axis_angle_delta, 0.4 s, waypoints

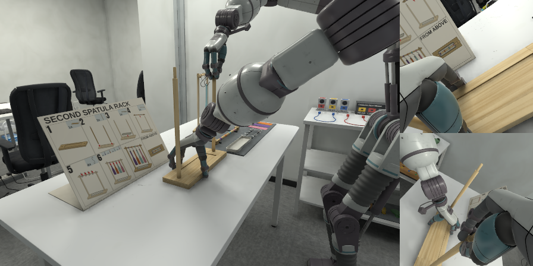R 631 129 361, -1 1 -100, 38 92 0, 3, tips 20 48 152, 33 67 152, 10 76 155. L 682 329 19, 1 -1 -100, -97 23 -1, 108, tips 22 7 153, 30 -123 156, 6 -120 154. Base. Camera 420 1089 420, 27 -91 -30, -96 -28 -1

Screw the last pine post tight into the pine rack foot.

right position: 0.2 -0.1 0.0; rotation: -0.36 -0.33 -0.87 0.2; gripper: 0.0; thumb: 0.1 0.6 -0.2; index: 0.0 0.1 0.1; middle: -0.1 -0.7 -0.3
left position: -0.1 0.1 -0.5; rotation: 0.30 0.95 -0.02 0.9; gripper: 9.3; thumb: 0.0 -1.9 0.3; index: 0.0 0.5 0.1; middle: 0.0 0.7 0.1
base: 0.0 0.0 0.0
